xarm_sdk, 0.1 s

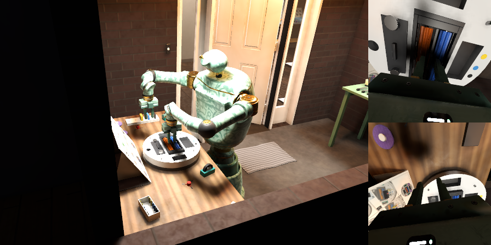R 444 -250 181, 1 1 -100, -98 19 -1, 34. L 416 -33 103, 0 0 -100, -96 26 0, 24. Base. Camera 1227 1141 1022, -53 -69 -49, -80 60 3
right.set_servo_cartesian([443.6, -250.3, 181.1, -179.6, 0.4, -100.8])
right.set_gripper_position(266)
left.set_servo_cartesian([416.2, -32.6, 102.9, 179.9, 0.0, -105.3])
left.set_gripper_position(185)
base.move(0.0, 0.0, 0.0)

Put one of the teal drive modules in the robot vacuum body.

right.set_servo_cartesian([443.3, -250.0, 181.2, -179.6, 0.4, -100.8])
left.set_servo_cartesian([416.2, -31.8, 113.6, 179.9, 0.0, -105.3])
left.set_gripper_position(324)
